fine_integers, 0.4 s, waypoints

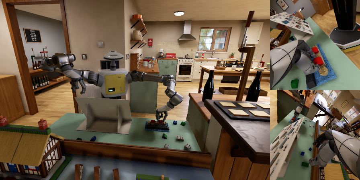R 541 -361 343, 0 0 -100, 71 71 0, 53, tips 13 16 134, 26 85 135, 7 85 135, -11 43 71. L 648 240 50, 0 0 -100, 45 89 0, 14, tips 15 -29 134, 17 -70 135, 7 -49 68, -11 -47 60. Base. Camera 1509 -346 637, -88 36 -30, 38 93 0
54142,-36072,34306,-12034,-29012,-58,5319,1294,1598,13364,2576,8545,13514,680,8528,13457,-1069,4319,7141,64795,24015,5005,-7287,-30549,68,1368,1513,-2938,13352,1719,-6996,13527,678,-4856,6769,-1106,-4695,6038,0,0,0

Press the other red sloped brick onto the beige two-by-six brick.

54158,-36075,34294,-12033,-29010,-49,5318,1327,1602,13368,2575,8562,13515,676,8506,13452,-1067,4319,7150,64545,23754,4373,-7287,-30554,50,55,2064,-7039,11552,2409,-2844,11331,679,-4808,6749,-1105,-4702,6040,-8,-7,5
